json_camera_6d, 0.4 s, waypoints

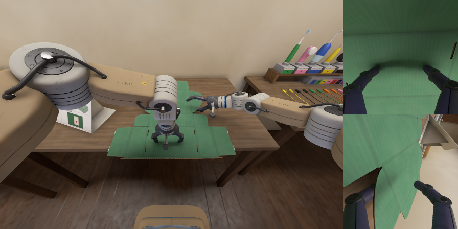R 109 -58 643, -85 1 53, -44 -57 -69, 56, tips 0 -38 146, 0 35 147. L -17 124 540, 1 60 80, -100 1 0, 90, tips 0 54 145, 0 -52 146. Base. Head 0 44. Camera 485, 0 -72 -70
{"right": {"position": [0.109, -0.058, 0.643], "rotation": [-0.297, 0.820, -0.489, -0.443, -0.572, -0.691], "gripper": 0.056, "thumb": [0.000, -0.038, 0.146], "index": [0.000, 0.035, 0.147]}, "left": {"position": [-0.017, 0.124, 0.540], "rotation": [0.006, 0.802, -0.597, -1.000, 0.009, 0.002], "gripper": 0.090, "thumb": [0.000, 0.054, 0.145], "index": [0.000, -0.052, 0.146]}, "base": [0.000, 0.000, 0.000], "head": [0.002, 0.768]}

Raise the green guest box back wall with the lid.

{"right": {"position": [0.103, -0.049, 0.598], "rotation": [0.031, 0.969, -0.246, -0.473, -0.202, -0.857], "gripper": 0.042, "thumb": [0.000, -0.034, 0.146], "index": [0.000, 0.036, 0.146]}, "left": {"position": [-0.018, 0.131, 0.547], "rotation": [0.007, 0.801, -0.598, -1.000, 0.007, -0.003], "gripper": 0.091, "thumb": [0.000, 0.054, 0.146], "index": [0.000, -0.054, 0.148]}, "base": [0.000, 0.000, 0.000], "head": [0.002, 0.767]}
